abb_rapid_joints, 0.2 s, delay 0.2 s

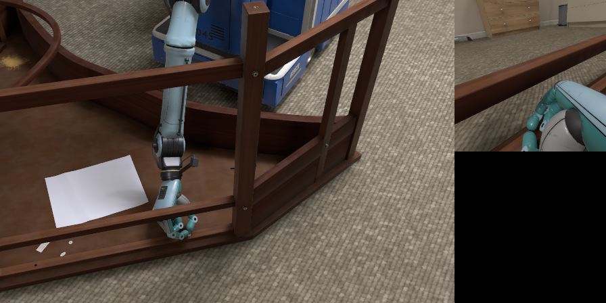R joints -16 104 30 21 -33 -29 72, 973 315 48, 5 64 -77, 100 -8 0, 0, tips 20 43 128, 23 66 130, 8 52 88, -12 48 78, -25 47 70. Camera 1666 823 1287, -60 -34 -72, -51 86 2
MoveAbsJ [-15.7,103.6,29.9,20.9,-33.5,-29.1,71.7], vmax, fine, tool0;
g_MoveTo 0.0;
Set_thumb [20.3,43.3,128.0];
Set_index [22.5,65.7,129.6];
Set_middle [7.8,52.0,87.7];
Set_ring [-11.7,47.8,77.6];
Set_little [-25.2,46.5,70.1];

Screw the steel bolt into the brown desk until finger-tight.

MoveAbsJ [-23.0,99.6,37.9,18.7,17.2,-29.1,45.7], vmax, fine, tool0;
g_MoveTo 0.3;
Set_thumb [22.4,56.2,122.0];
Set_index [25.0,53.4,123.0];
Set_middle [7.8,52.0,80.5];
Set_ring [-11.7,47.8,72.5];
Set_little [-24.4,47.3,64.9];
